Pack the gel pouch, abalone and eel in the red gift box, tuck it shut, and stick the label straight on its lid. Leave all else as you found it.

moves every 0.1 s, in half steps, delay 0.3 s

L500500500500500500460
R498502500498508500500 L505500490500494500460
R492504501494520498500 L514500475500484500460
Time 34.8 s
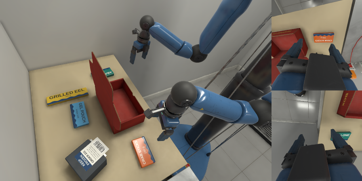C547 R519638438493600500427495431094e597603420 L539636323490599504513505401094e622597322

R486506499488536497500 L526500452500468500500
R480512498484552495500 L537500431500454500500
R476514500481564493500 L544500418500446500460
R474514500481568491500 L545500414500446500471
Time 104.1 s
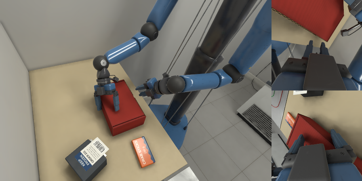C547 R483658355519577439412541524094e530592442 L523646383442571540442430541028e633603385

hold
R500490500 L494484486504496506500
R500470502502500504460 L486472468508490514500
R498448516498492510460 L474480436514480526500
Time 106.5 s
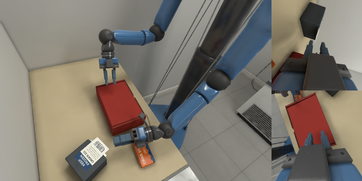C547 R483640384515579441403500476030e543601459 L495654313404514477488401487028e604601367

L486500494
R500500500 L470502490502500500500
L462502488
L464506490
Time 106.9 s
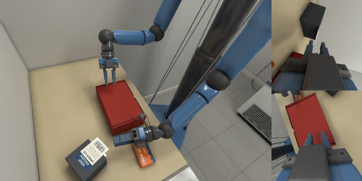C547 R483640384515579441403500476030e543601459 L494654312404514477488402487028e604601367

L468506492
L476504494500500500472
L488500498
hold
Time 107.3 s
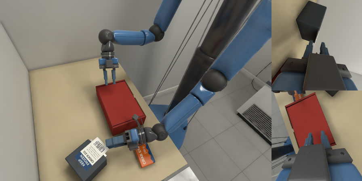C547 R483640384515579441403500476030e543601459 L486655310404515477488402487028e595598362

hold
hold
hold
hold
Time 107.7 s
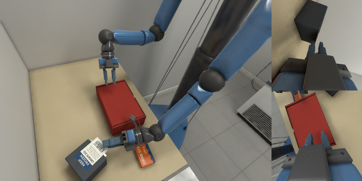C547 R483640384515579441403500476030e543601459 L484655310404514477488402487009e590596359

L502492500
L502484502
L504476504
L506472506
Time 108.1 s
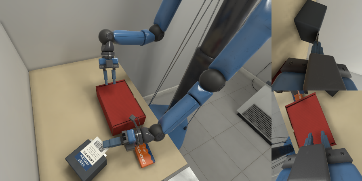C547 R483640384515579441403500476030e543601459 L484655310404514477488402487000e591596359

L506460508
L508450512
L518442528
L528442552500502502500
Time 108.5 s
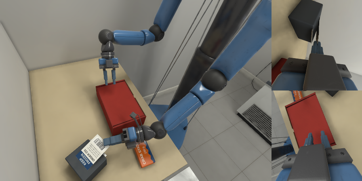C547 R483640384515579441403500476030e543601459 L485650310404515477488402486000e596598363

L536460580500506504500
L540482602498508504500
L540492612500512502500
L538494614500516500500
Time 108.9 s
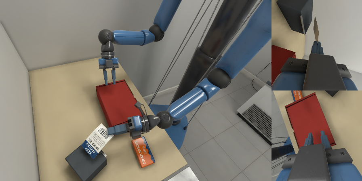C547 R483640384515579441403500476030e543601459 L489638319403514478489402487000e607602371

R500500500 L536498614500520500500
L536502614502526500500
L536508612502530500500
L532512606500532500500
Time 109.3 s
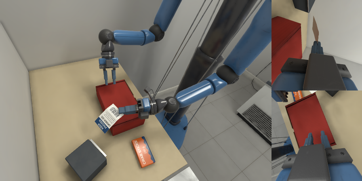C547 R483640384515579441403500476030e543601459 L498636343402514488488401488000e623604382

L524512584498528500500
L516510558500520500500
L508506530500512500500
hold
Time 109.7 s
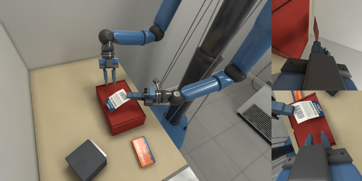C547 R483640384515579441403500476030e543601459 L506638368402514511485402491000e635603386

hold
hold
hold
hold
